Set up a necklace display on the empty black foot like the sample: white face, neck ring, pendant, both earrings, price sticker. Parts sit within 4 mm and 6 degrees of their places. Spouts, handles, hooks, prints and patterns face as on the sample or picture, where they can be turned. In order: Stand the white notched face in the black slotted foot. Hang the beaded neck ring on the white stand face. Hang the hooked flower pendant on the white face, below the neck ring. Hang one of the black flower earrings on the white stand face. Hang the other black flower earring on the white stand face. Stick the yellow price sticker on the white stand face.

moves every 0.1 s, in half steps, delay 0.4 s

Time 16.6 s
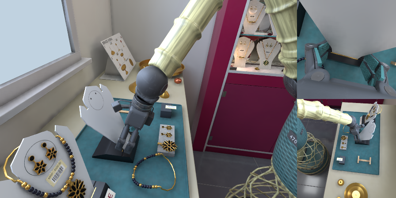C531 R484603357466594506513499599094e575462396

R504506499
R506506499
R504506499e496504501
Re497504505
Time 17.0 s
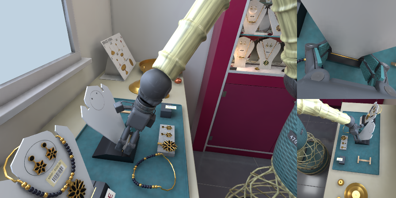C531 R484604357462592507513498599094e577461389

hold
hold
R502502500
R502502500502500500518
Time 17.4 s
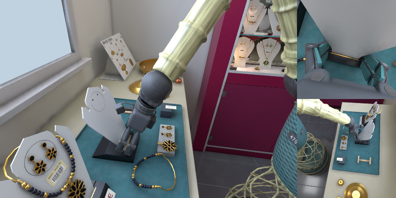C531 R484605357462592507513498599094e577461389

hold
hold
hold
R502494500
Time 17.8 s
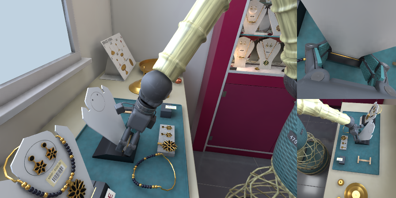C531 R484605357462592506513499599094e577461389

R506486499
R510472498500506498500
R510456498499514494500
R508444499500522490500
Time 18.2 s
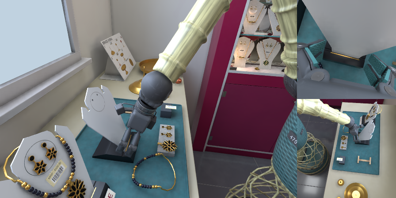C531 R485605357462592507513498599112e577461389

R506438501500530486500e511490531
R504436499499534484500e508494527
R502438500499536484500e505496515
R498438500501536484460
